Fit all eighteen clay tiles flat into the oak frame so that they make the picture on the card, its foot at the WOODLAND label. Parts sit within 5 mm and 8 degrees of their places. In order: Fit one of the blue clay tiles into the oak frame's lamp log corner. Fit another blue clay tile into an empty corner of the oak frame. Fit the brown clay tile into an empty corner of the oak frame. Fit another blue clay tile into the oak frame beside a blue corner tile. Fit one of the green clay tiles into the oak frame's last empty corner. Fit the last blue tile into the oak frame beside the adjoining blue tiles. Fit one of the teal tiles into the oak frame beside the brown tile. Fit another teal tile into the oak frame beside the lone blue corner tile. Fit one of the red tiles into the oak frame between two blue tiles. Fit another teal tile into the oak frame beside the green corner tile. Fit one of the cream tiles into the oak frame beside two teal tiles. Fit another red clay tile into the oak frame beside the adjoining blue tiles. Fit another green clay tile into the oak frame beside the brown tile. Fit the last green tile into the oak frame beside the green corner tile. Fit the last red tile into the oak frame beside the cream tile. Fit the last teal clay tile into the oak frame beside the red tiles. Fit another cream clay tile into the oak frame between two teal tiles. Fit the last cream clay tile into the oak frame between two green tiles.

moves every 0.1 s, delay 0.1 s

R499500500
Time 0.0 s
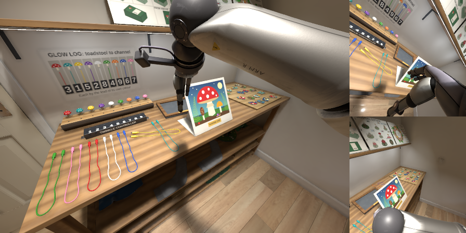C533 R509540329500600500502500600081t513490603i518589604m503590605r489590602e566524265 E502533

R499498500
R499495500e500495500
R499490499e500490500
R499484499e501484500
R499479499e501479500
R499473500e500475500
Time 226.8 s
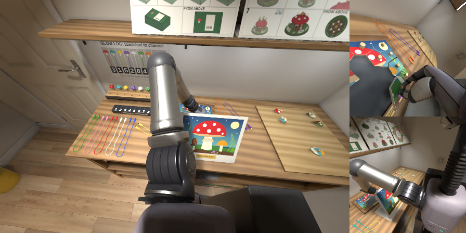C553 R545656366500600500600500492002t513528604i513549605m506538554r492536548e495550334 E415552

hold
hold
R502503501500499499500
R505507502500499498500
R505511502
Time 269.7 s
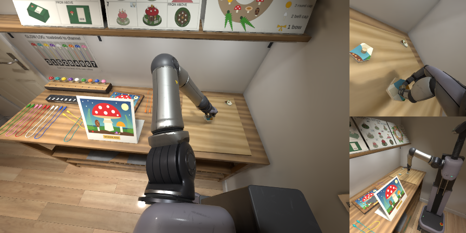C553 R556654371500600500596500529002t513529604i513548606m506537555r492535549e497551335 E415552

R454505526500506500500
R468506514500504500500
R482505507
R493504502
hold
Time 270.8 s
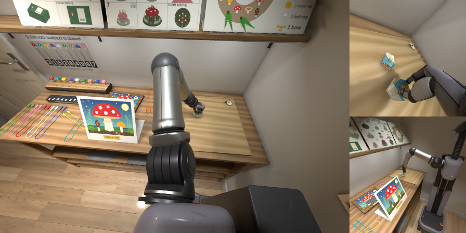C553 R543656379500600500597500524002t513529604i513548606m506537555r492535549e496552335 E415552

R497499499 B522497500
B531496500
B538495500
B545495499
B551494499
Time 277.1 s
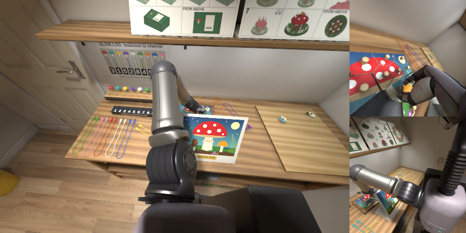C553 R547660379505600503597495523011t513522604i513554606m506537556r492534550e495556336 E415552

R515479502499485501500m499500504r500500504
R522487503499478501500m499500504r500500503
R527494505498472501500m500500502r500500502
R529499505498470502500m500500502e490532507
R529501505498469502500r500500501e500535508
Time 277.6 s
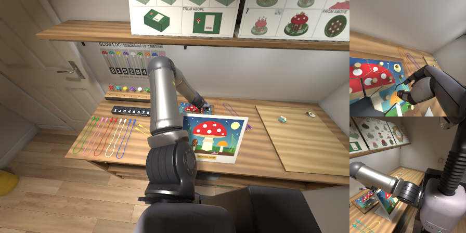C553 R554654380503600503588496548009t513524604i512555606m505536561r492534555e492558337 E415552

R527503505498472502500
R524505504499476501500
R517507503499483500500
R510508501500490500500
R504507500
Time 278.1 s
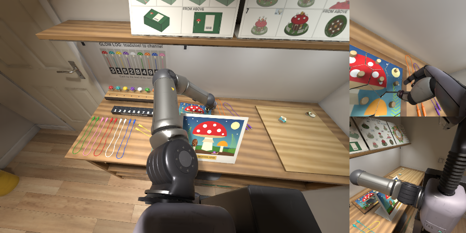C553 R564656382500600500566500575009t513524604i512555606m505536562r492534555e497568339 E415552

hold
R499501499
hold
hold
hold
hold
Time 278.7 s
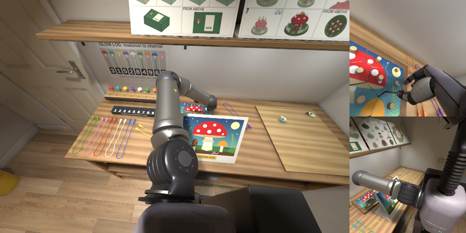C553 R565658382500600500564500577009t513524604i512555606m505536562r492534555e498569339 E415552

B496500500
B489500500
B480500500
B471500500
B463500500
B455500499
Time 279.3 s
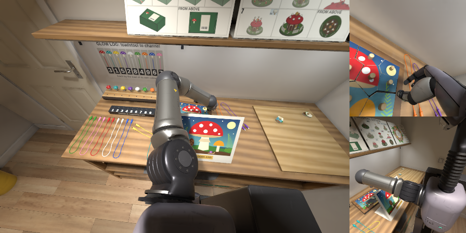C553 R565658382500600500564500577009t513524604i512555606m505536562r492534555e501569339 E415552

B449500499
B442500499
B437500500
B433501500
B430501499
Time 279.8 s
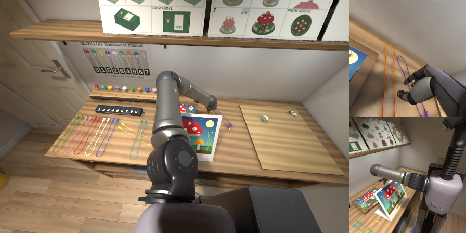C553 R565658382500600500564500577009t513524604i512555606m505536562r492534555e502569338 E415552

B427501499
B424500499
B424500499
B424500499
B426500500
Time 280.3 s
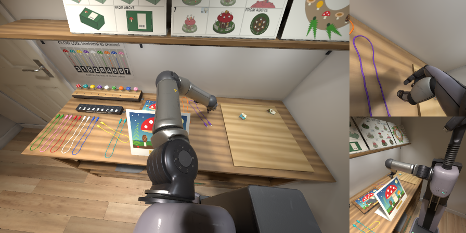C553 R565658382500600500564500577009t513524604i512555606m505536562r492534555e502569339 E415552

B428500500
B432500499
B436500499
B442500499
B448500500
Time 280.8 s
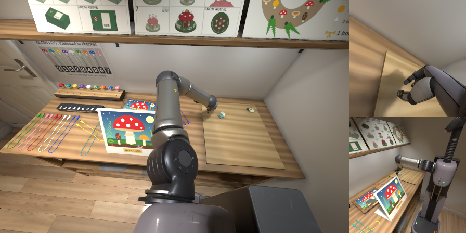C553 R565658382500600500564500577009t513524604i512555606m505536562r492534555e500569339 E415552

B454500500
B461500500
B469501499
B478501499
B486500500
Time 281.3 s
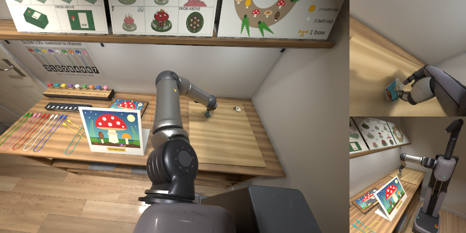C553 R564658382500600500564500577009t513524604i512555606m505536562r492534555e498569339 E415552

hold
hold
hold
hold
hold
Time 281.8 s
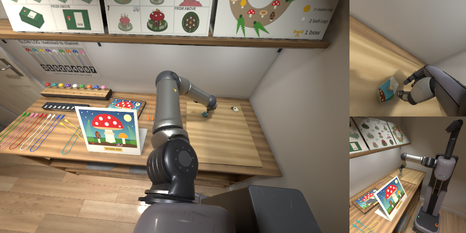C553 R565658382500600500564500577009t513524604i512555606m505536562r492534555e498569339 E415552

hold
hold
hold
R491502502
R484505504
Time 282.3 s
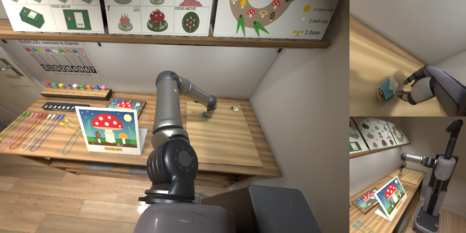C553 R565658382500600500564500577009t513524604i512555606m505536562r492534555e498569339 E415552

R484507504
R490508502
R497509500
R499510499t500504500i501494500
R499510499i501493500
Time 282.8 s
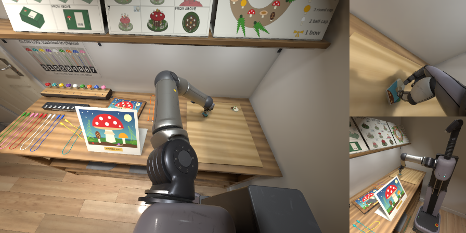C553 R561661384500600500564500577009t513524604i512555606m505536562r492534555e498569339 E415552

R499509499t500504500i501493499
Ri501493499
Ri501496499
Rt500506498i501493498m500500498r500500498
Rt501508497i501493497m500500497
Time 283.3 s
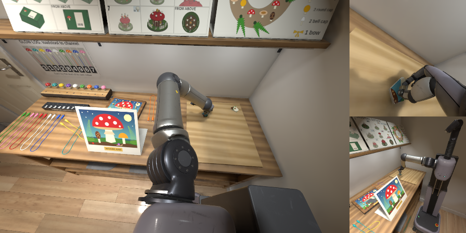C553 R561664384500600500564500577002t513527604i514548606m505537561r492534554e499570339 E415552

Rt501508498i501492498r500500497
R499498499m500500497
R499491499r500500498
R498483499i501492497m500500497r500500498
R494475498500503500500
R487472498500506500500m500500497r500500498
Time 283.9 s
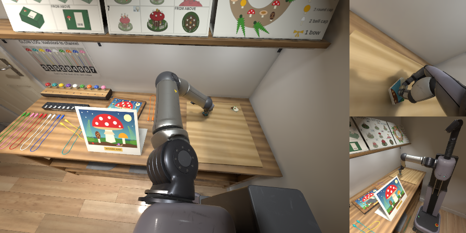C553 R560660384500600500565500576002t513527605i513547606m505537557r492534551e496568339 E415552

R473476497500513500500
R460482496500519500500
R450490496500524500500m500501499r500501499
R446495496500527500500e509455489
R443498496500529499500e516462491
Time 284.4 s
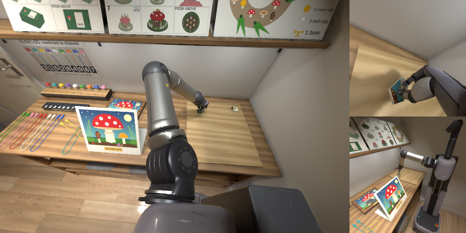C553 R545653383500600501582500557003t513527605i513547606m505537554r492535549e490554335 E415552

R440501493499531500500
R443503493499529500500r500501499
R450505494499524500500
R465506496500517500500
R479506497500510500500
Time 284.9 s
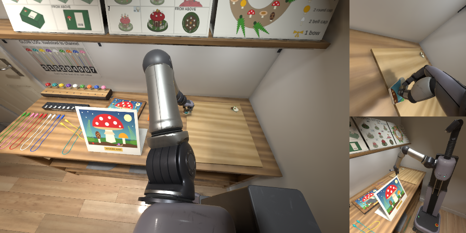C553 R524655381500600500597500522003t513527605i513547606m505538554r492536548e492549333 E415552

R491505498
hold
hold
hold
hold
B502500500
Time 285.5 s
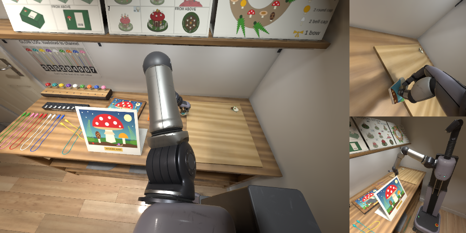C553 R521657381500600500598500518003t513527605i513547606m505538554r492536548e491550334 E415552

B508500500
B517500500
B527500500
B536500500
B544500500
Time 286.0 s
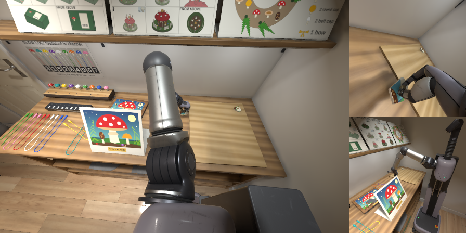C553 R521657381500600500598500519003t513527605i513547606m505538554r492536548e490550334 E415552

B551500500
B557500500
B562500500
B567499499
B571499499
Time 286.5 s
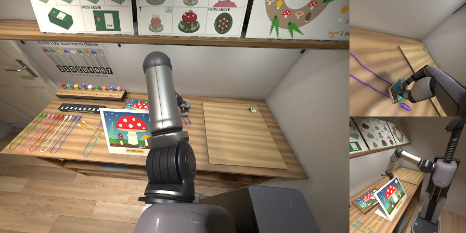C553 R521657381500600500598500519003t513527605i513547606m505538554r492536548e491550334 E415552

R499499499 B574500500
B575500500
B575500500
B574500500
B573500500
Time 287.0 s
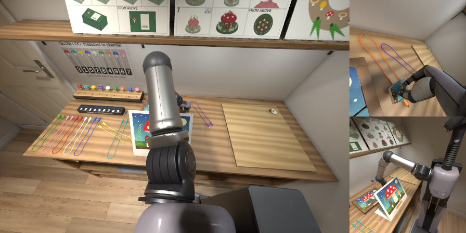C553 R522657381500600500598500519003t513527605i513547606m505538554r492536548e492550334 E415552

B570500500
B565500500
B560500500
B554499500
B547500500
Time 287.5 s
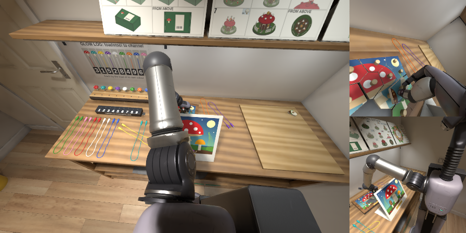C553 R522656381500600500598500518003t513527605i513547606m505538554r492536548e492550334 E415552

B540500500
B532500499
B523500499
Ri501494498 B513500500
hold
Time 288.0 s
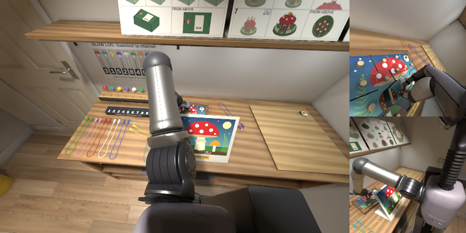C553 R522657381501600500598499518003t513527605i513547606m505538554r492536548e492550334 E415552

hold
Rt501509497i501493498
hold
hold
R498503497501497497500
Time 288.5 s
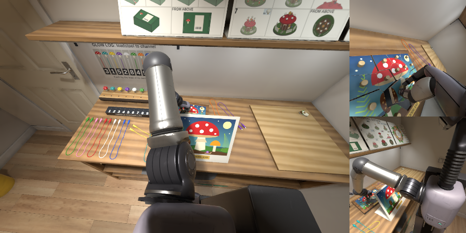C553 R521657381500600500598500518002t513529604i513549606m505538554r492536548e491550334 E415552

R498506496502494494500
R498510495502494495500
R498511497502496497500
R499509498
R500506499
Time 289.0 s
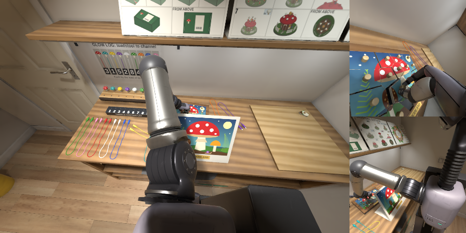C553 R521660380505600503597494524002t513529604i513549606m505538554r492536548e488554334 E415552

R500505499
R500506499t500507498i501491497
R500505499
hold
hold
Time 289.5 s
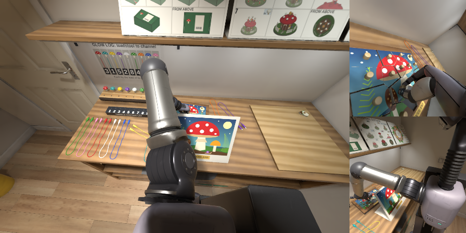C553 R521663380505600503597494524002t513529604i513548606m505538554r492536548e488556335 E415552

hold
R499500499
R498501500
R498502501
Rt500505499i501493498
R499502500t500502499i500498499
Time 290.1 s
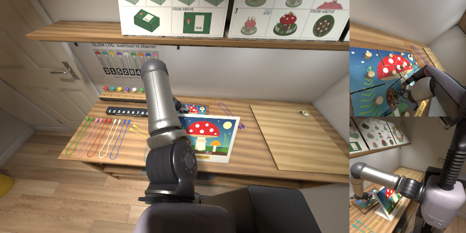C553 R521663380505600503597494524002t513528604i513548606m505538554r492536548e488556335 E415552

Rt500499500i500501500
R499501499t500498500i500502500
Rt501496500i500503500
R499500499t500495500i499504500
Rt500498500i499505499m500500502r500499503
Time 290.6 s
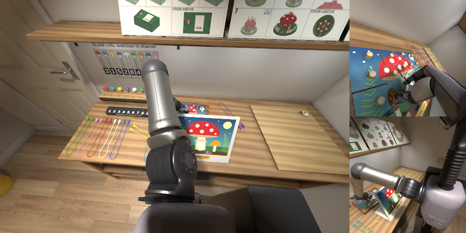C553 R521664380505600503597494524008t513525604i513552606m505538554r492536548e488557335 E415552

Ri500503499m500498504r500498505
Rm500499503r500498505
R500495499m500500502r500499504
R500487499m500500502r500500503
R503479500500499500500m500500502
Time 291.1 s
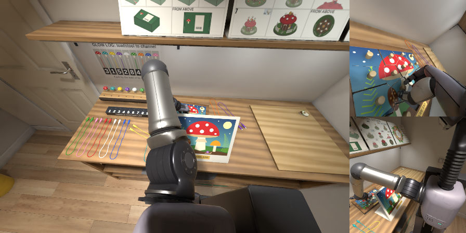C553 R521663380505600503597494524009t513524604i513555605m505537558r492533554e488556335 E415552

R509474502500497500500i500499500m500500502
R521475505499493500500m500500502
R536480510499487501500m500500502
R552487515499481501500m500500502
R564492519499477501500m500500502
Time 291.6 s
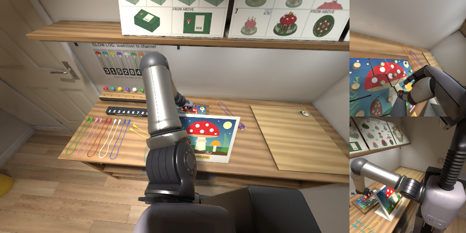C553 R531654384504600503593495536009t513524604i513555605m505536561r492534555e491550334 E415552

R568496520499476501500
R564498518499477501500
R558499517500479501500
R553500516500480501500
R551501515499481500500e531529507
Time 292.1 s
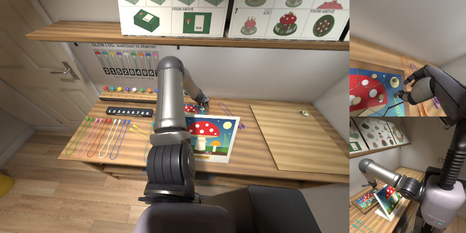C553 R556654392501600502577498564009t513524604i513554605m506536562r492534555e504556337 E415552

R550503515499481500500e521540507
R547505514498483500500e513552507
R541507513499484500500
R530507508499489500500
R518507504500493500500
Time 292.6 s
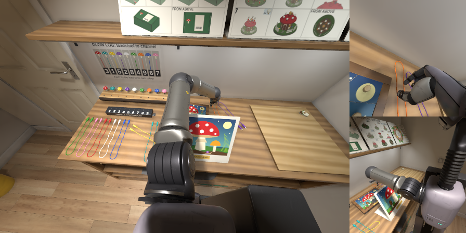C553 R575656397500600500559500581009t513524604i513554605m505536562r492534555e512574339 E415552

R508504501
R503502500501499500500
hold
hold
hold
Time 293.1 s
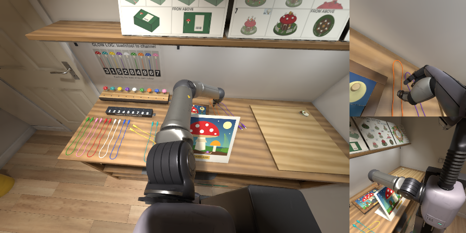C553 R577658398500600500557500582009t513524604i513554605m506536562r492534555e514578339 E415552

hold
B497500500
B492500500
B485500500
B477500500
B470500500
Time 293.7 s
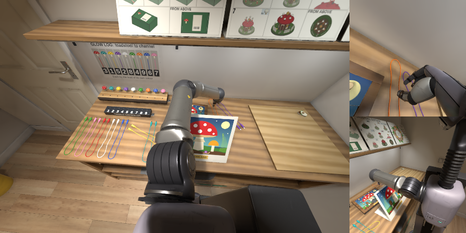C553 R578658398500600500557500582009t513524604i513554605m505536562r492534555e515578338 E415552

B463500500
B457500499
B451500499
B445500500
B440500500
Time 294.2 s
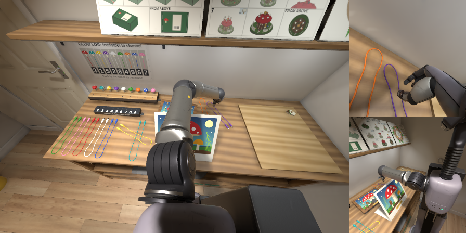C553 R578658398500600500557500582009t513524604i513554605m506536562r492534555e514578338 E415552

B436500500
B433500499
B429500499
B426500499
B424500500
